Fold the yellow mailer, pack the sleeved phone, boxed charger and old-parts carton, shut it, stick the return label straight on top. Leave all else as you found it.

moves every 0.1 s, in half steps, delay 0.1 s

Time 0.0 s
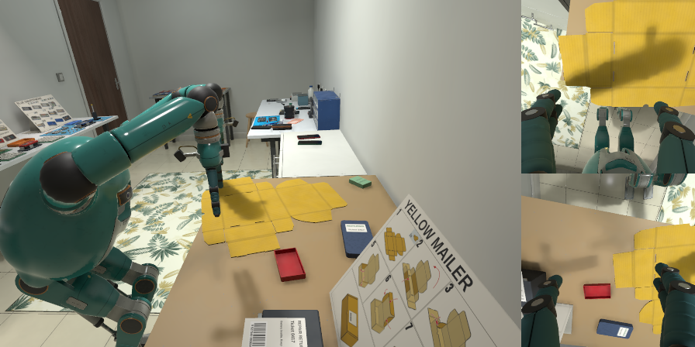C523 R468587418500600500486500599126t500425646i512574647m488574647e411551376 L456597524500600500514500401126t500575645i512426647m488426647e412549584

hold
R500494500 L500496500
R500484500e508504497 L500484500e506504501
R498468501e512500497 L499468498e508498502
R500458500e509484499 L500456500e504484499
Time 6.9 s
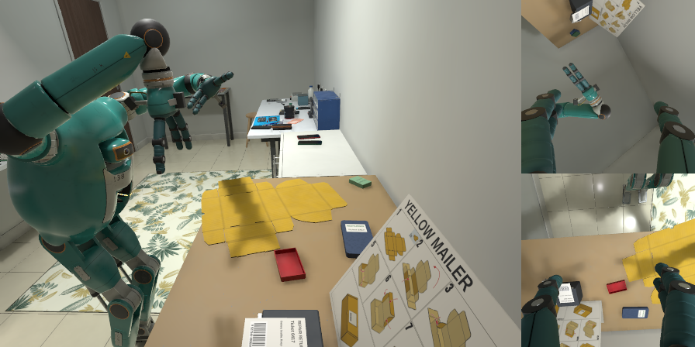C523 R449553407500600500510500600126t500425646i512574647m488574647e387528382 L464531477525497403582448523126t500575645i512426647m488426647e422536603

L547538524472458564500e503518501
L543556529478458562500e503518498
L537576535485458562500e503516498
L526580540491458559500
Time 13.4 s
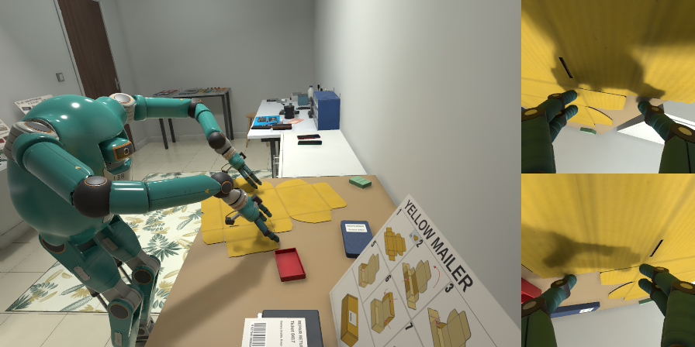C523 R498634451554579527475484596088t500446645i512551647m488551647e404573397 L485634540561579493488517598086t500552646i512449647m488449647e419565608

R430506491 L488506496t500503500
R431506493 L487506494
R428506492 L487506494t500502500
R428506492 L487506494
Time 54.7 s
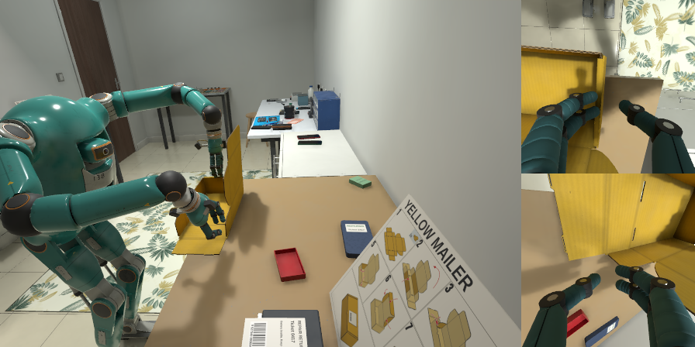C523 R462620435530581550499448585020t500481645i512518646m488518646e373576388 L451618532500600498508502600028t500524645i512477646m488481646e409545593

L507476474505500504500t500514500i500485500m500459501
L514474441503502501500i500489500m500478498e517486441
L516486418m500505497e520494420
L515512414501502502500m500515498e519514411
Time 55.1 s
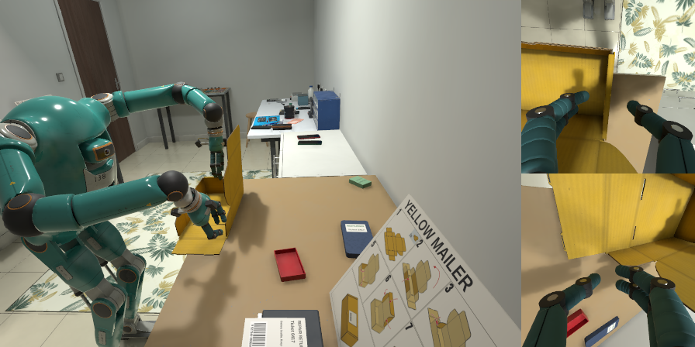C523 R463620435530581550499448585020t500481645i512518646m488518646e373576388 L452614526498600499509501600065t500537645i512464647m488446648e411543587

R500504500500500500500 L516532423501504502500m500513499e513524417
L511558447
L501580473m500503500
L499582491
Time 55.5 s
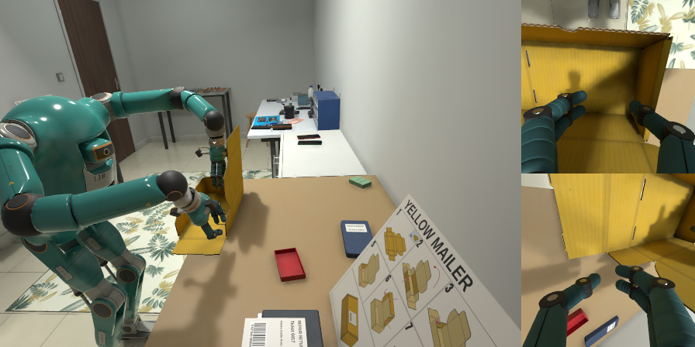C523 R463620435530581550499448585020t500481645i512518646m488518646e373576388 L455621510497600500511500599060t500538645i512462647m488460647e414548570

R505500504 L499572496
R533500521499506496500 L499556498
R558504541499510491500 L500542500
R552530543 L499526503
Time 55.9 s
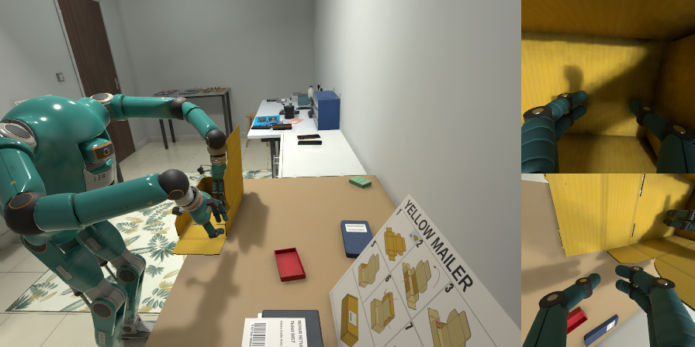C523 R466620437532581549500448585020t500481645i512518646m488518646e375576390 L455636508498600500511500599059t500538645i512462646m488462646e414557567

R529562534
R496566527500500507500 Lt500501501
R466548525504496517500 Li500499501
R445526533504494524500 Li500498501
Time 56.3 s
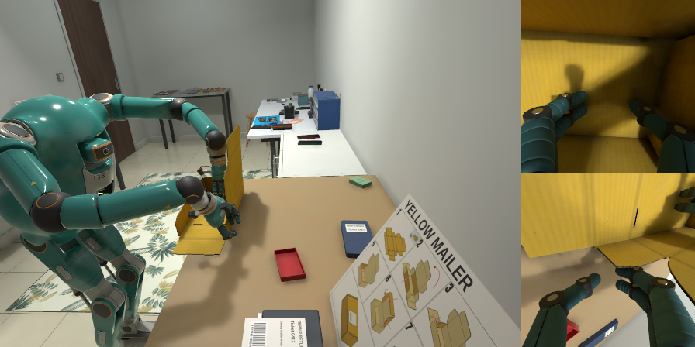C523 R472629445534581548502448586020t500481645i512518646m488518646e380581398 L455636508498600499511501599059t500539645i512463646m488463646e414558567

R439508545503492527500e497496495 L501526504
R448498560500494522500i500500501e506490501
R465496571495496515500 Lt500500502m500498502
R488498570493498507500
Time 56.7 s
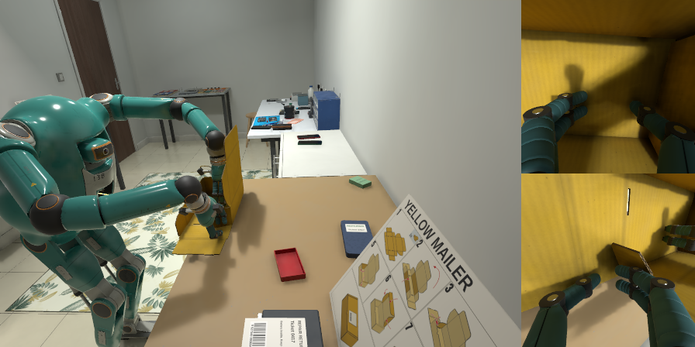C523 R459632454518584551507447585020t500481645i512517646m488518646e380581398 L455636508499600500511501599059t500539645i512463646m488463646e414558567

R510496560491498504500 Li500497502
R527496549489500502500 Lt500501501i500497501m500497501
R526498540487500502500m500502501 Lm500497501
R481494519484500505500 Li500496501
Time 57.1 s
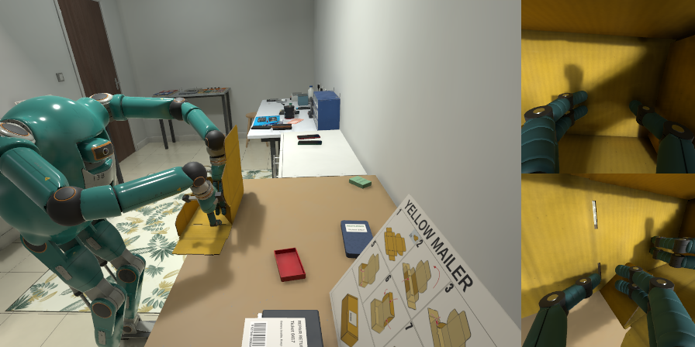C523 R459631467514588545508453588020t500481645i512518647m488517646e386580405 L455636508499600500511500599059t500539646i512463647m488463647e414558566

R436488494485500510500
R428492456498498511500
R443496427512496511500
R457500411517498508500
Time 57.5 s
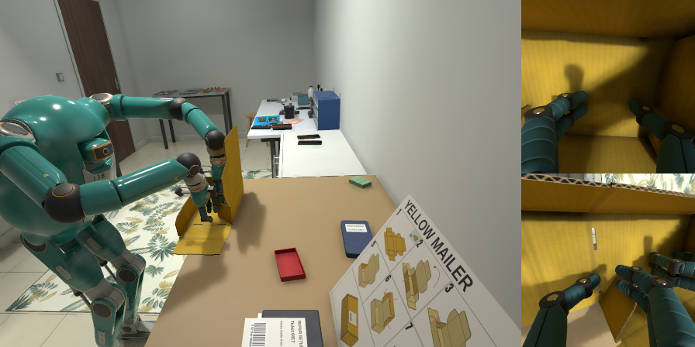C523 R449630466509592538510461592020t500481645i512518647m488518647e384578401 L455636508499600500511500599059t500538646i512463647m488463647e414558567

R465502406515498505500e435492433 Lt500502501i500496501
R467502405513498501500 Lm500496501
R461502411512500500500m500499500
R439504439509500499500 Lt500502500i500495500
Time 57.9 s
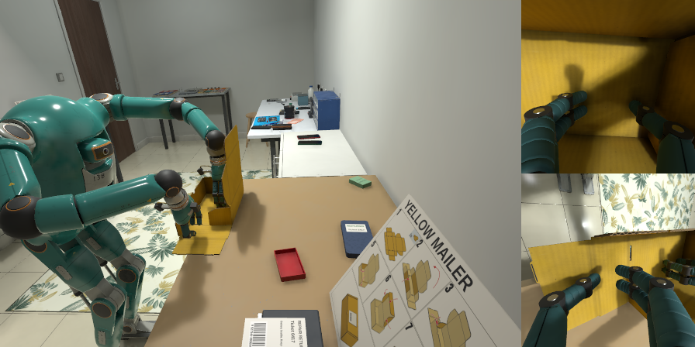C523 R439629447505587548510451587020t500481645i512518647m488518647e370577386 L455636508499600500511500599059t500538646i512463647m488463647e414558567

R419506474507500500500
R418510510506500501500 Lt500503500
R436512537 Li500495501
R483514554503500501500
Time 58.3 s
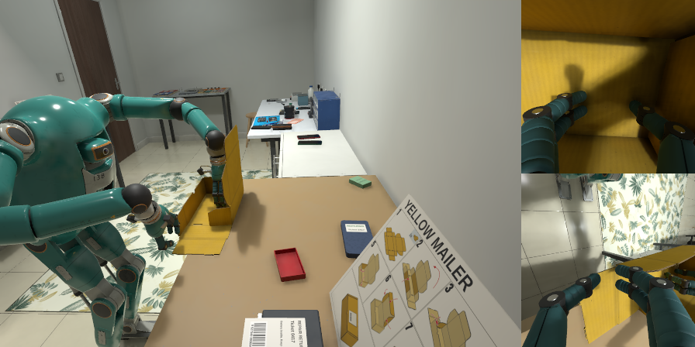C523 R423630440506584553510446584020t500481645i512518647m488518647e354575376 L455636508499600500511501599060t500539645i512462646m488463646e414558567

R530512561
R568508549502498506500 Lt500503501m500495502
R585502535499496510500m500501500 Li500496501
R582500545499496513500e590506568
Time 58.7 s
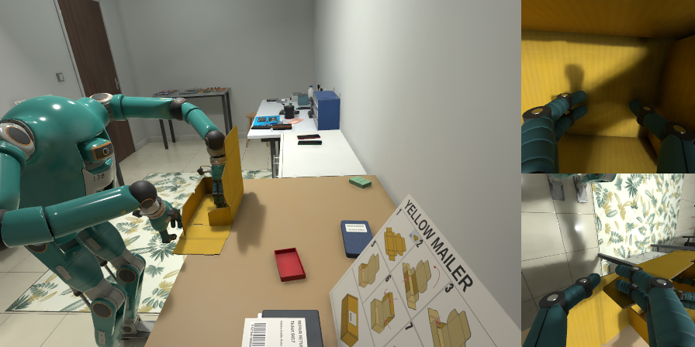C523 R426632452505584554510445583020t500481645i512518647m488517647e361580381 L455636508499600499511501599060t500539645i512462646m488463646e414558567

R567500559494498513500
R540498565491498508500 Lt500503501
R513500563488498503500m500502500 Lm500494501
R494500557487500502500i500501500m500501500
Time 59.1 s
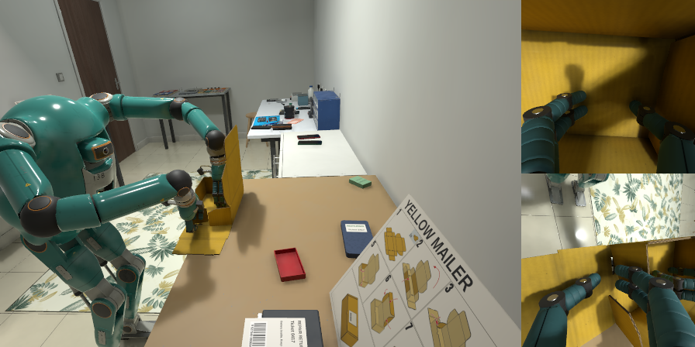C523 R439632463496586552513449585019t500481645i512517647m488518647e378581395 L455636508499600499511501599060t500539645i512461647m488463647e414558567

R484498549488500500500 Li500497500
R488500529493500500500i500502500
Rm500499500 Lm500494501
hold
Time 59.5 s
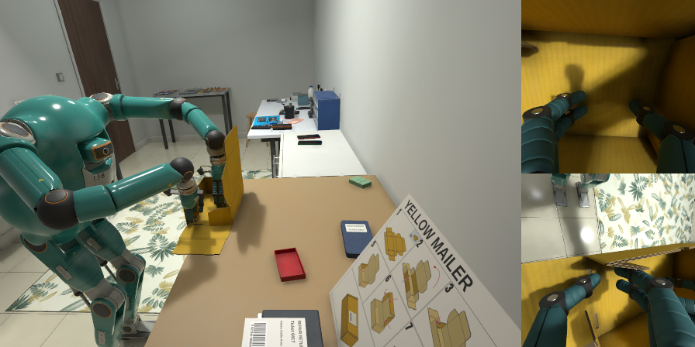C523 R437631473496589545513456589020t500481645i512517647m488519647e382580400 L455636508499600499511501599060t500539645i512461647m488463647e414558567

Li500498500
Li500498501m500493502
Lt500504501
R503504501 Li500499501
R502506499
hold
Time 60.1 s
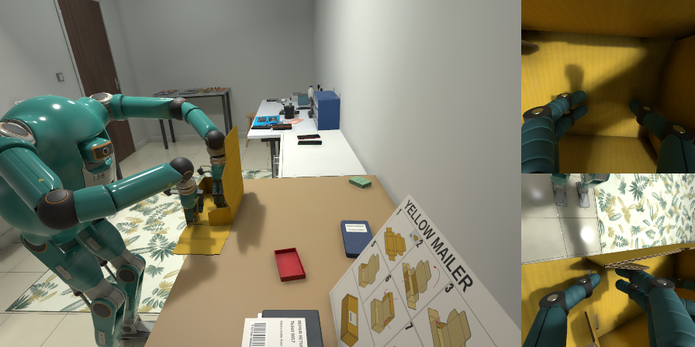C523 R437631473496589544513456589020t500481645i512518647m488518646e382580400 L455636508499600499511501599060t500539645i512461647m488463647e414558567

Ri500501499 Lm500492501
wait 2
R513498458501500497500 Li500499500
R521496415503502491500t500495500i500505500m500505500 Lm500491501
R500498397509506480500t500488500i500513500m500513500
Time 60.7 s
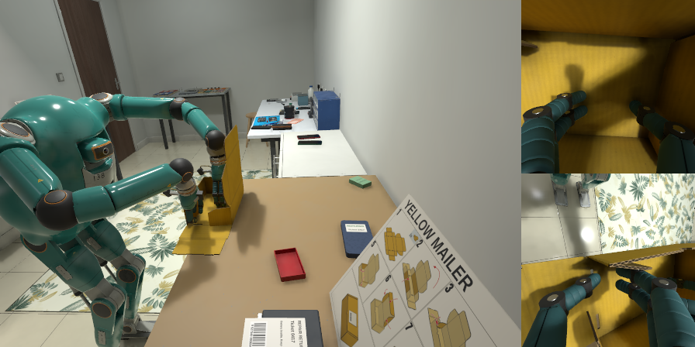C523 R438631470496589544512456589021t500481645i512519646m488518646e381580398 L455636508499600499511501599060t500539645i512461647m488463647e414558567

R469500405509508473500i500511501
R435504430507510474500t500492500e389478410 Li500500501
R412508457506510480500 Lt500504501
R412524474504512481500
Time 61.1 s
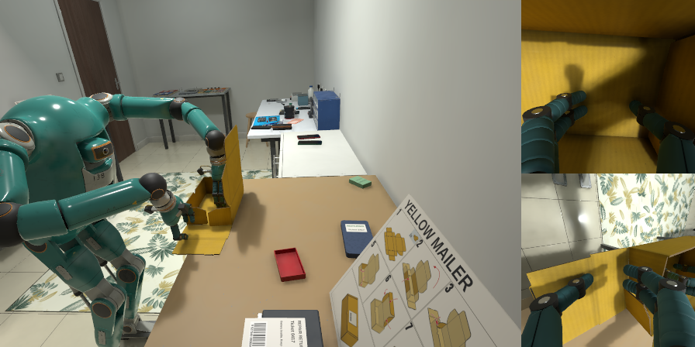C523 R431631450515586549509450586043t500470645i512530647m488529647e361577381 L455636508499600500511501599060t500539645i512461647m488463647e414558567

R431540483505514478500 Lm500491501
R458558491504516473500
R485570495504518469500 Li500501500m500491501
R497574499504518469500
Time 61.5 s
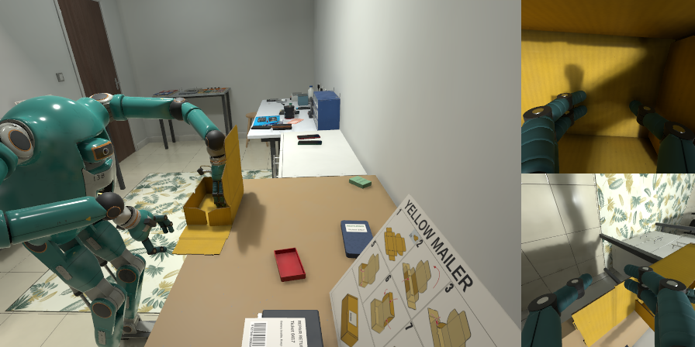C523 R416639446535580548508446584045t500469646i512530647m488531647e341574371 L455636508499600499511501599060t500539646i512461647m488462647e414558567

R499568503503518472500
R501542502502512482500 Lt500504501
R502516499500504493500
hold
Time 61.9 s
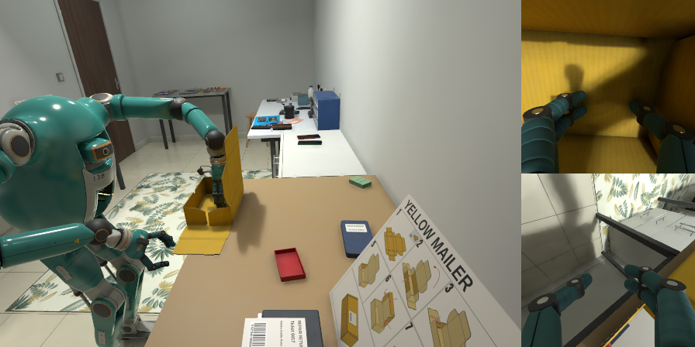C523 R415651446555570545507442581045t500469646i512530647m488531647e329588374 L455636508499600500511501599060t500539646i512461647m488462647e414558567

hold
R513508501494504487500
R524510501489510472500
R534506497486514468500 Li500501500
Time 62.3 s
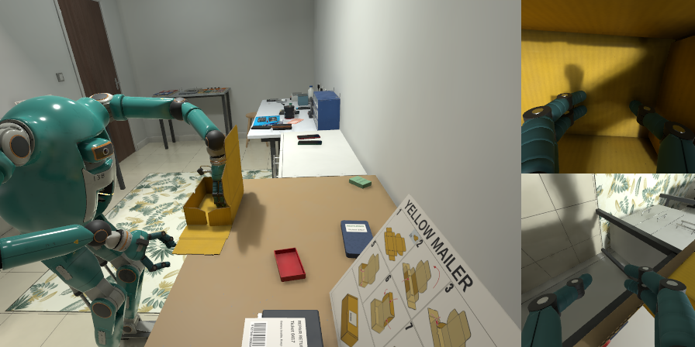C523 R416652446559569543505444583045t500469646i512530647m488531647e327591375 L455636508499600500511501599060t500539646i512462647m488462647e414558567

R541498497485516469500
R541490497487516473500
R537480498490514478500
R523464499495506489500 Lt500505501
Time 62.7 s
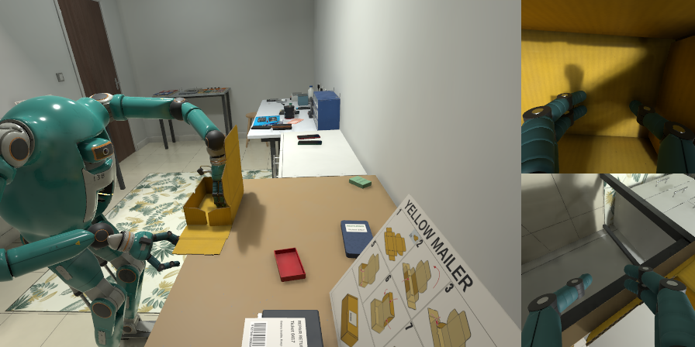C523 R424651445577557530502452588045t500469646i512530647m488531647e319607386 L455636508499600500511501599060t500539646i512462647m488462647e414558567

R514450503498496501500 Li500502500
R512446507498484508500
R509448511498476511500
R512452514494472513500 Lt500497500i500503500m500502500
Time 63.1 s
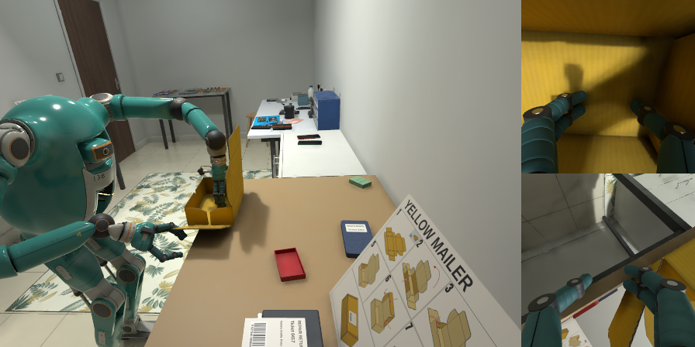C523 R427641446578556530499454589044t500469646i512530647m488529646e324603383 L455636507499600500510500599063t500541646i512462646m488459647e414558566

R514458517493466514500 Lt500488498i500508499m500510499
R515466519492464513500m500503501e571410473 Lt500479496i500514498m500517498
R516470521492464513500m500504501e567422485 Lt500474494i500518497m500521497
R518476524494464513500 Lt500481496i500511498m500518498
